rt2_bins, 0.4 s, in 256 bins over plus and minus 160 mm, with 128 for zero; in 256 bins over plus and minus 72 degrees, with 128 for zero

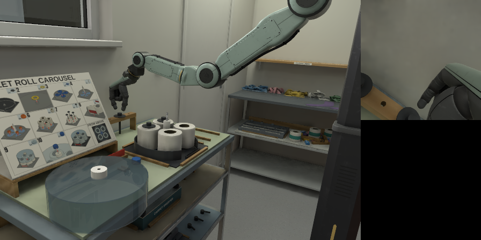R 849 72 1025, -1 0 -100, 100 6 -1, 16, tips 20 32 149, 20 81 151, 8 53 90, -13 48 79. Base. Camera -119 988 1342, 53 -80 -27, -82 -56 5

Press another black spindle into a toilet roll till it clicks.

0 128 127 112 128 128 128 219 128 128 128 128 128 128 128 128 128 128 128 128 128 128 128
